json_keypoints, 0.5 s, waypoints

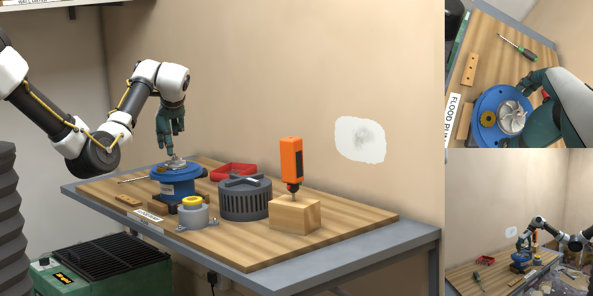R 543 -278 194, 0 0 -100, 77 64 0, 75, tips 15 3 125, 23 93 126, 6 92 125, -10 40 67, -21 39 60. Base. Camera -1112 -1277 640, 87 44 -23, 43 -90 -7
{"arm": {"points": [542.6, -277.7, 313.8, 506.5, -308.0, 193.7, 579.1, -247.1, 193.9], "thumb": [15.2, 2.6, 124.7], "index": [23.4, 92.7, 125.6], "middle": [6.2, 92.0, 125.4], "ring": [-10.0, 40.0, 66.5], "little": [-21.0, 39.2, 59.7]}, "base": [0.0, 0.0, 0.000]}

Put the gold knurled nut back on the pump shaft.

{"arm": {"points": [528.8, -272.3, 313.8, 504.9, -303.8, 193.8, 552.9, -240.4, 193.9], "thumb": [15.2, 8.4, 124.7], "index": [23.4, 81.8, 125.6], "middle": [6.1, 82.2, 125.4], "ring": [-10.0, 40.1, 66.9], "little": [-21.4, 39.3, 60.0]}}
